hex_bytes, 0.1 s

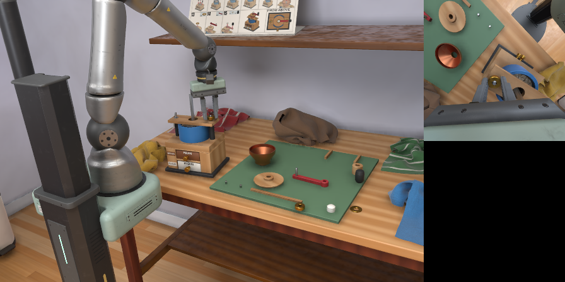R -41 446 1283, 1 100 -1, -98 0 -22, 26. Base. Camera 649, -3 39 92, 100 8 0

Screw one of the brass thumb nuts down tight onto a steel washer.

8008008007FB7FE809ABA800800800
